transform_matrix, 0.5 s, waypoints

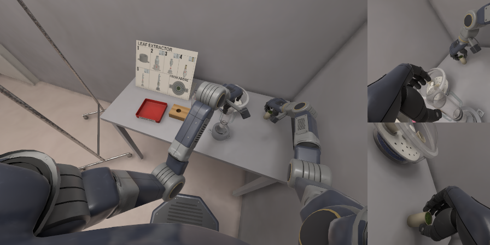R 681 -424 62, 25 -22 -94, 87 48 12, 25, tips 15 23 125, 21 62 127, 4 64 126, -12 65 122, -27 71 109. L 528 -140 253, 23 -17 -96, -78 55 -29, 65, tips 15 -7 125, 21 -87 126, 4 -86 126, -12 -82 122, -28 -89 109. Base. Camera 105 8 704, 56 8 -83, 14 -99 0
right matrix: -0.425 0.869 0.254 0.681 0.849 0.480 -0.221 -0.424 -0.314 0.121 -0.942 0.062; gripper: 0.025; thumb: 0.015 0.023 0.125; index: 0.021 0.062 0.127; middle: 0.004 0.064 0.126; ring: -0.012 0.065 0.122; little: -0.027 0.071 0.109
left matrix: -0.579 -0.781 0.235 0.528 -0.816 0.553 -0.171 -0.140 0.004 -0.291 -0.957 0.253; gripper: 0.065; thumb: 0.015 -0.007 0.125; index: 0.021 -0.087 0.126; middle: 0.004 -0.086 0.126; ring: -0.012 -0.082 0.122; little: -0.028 -0.089 0.109
base: 0.000 0.000 0.000

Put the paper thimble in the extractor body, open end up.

right matrix: -0.426 0.869 0.254 0.681 0.848 0.481 -0.222 -0.424 -0.314 0.121 -0.942 0.061; gripper: 0.009; thumb: 0.016 0.031 0.124; index: 0.020 0.055 0.125; middle: 0.004 0.063 0.126; ring: -0.012 0.055 0.122; little: -0.027 0.057 0.109
left matrix: -0.624 -0.740 0.250 0.548 -0.780 0.608 -0.148 -0.103 -0.043 -0.288 -0.957 0.273; gripper: 0.068; thumb: 0.015 -0.005 0.124; index: 0.021 -0.088 0.126; middle: 0.004 -0.088 0.126; ring: -0.012 -0.088 0.122; little: -0.028 -0.091 0.109
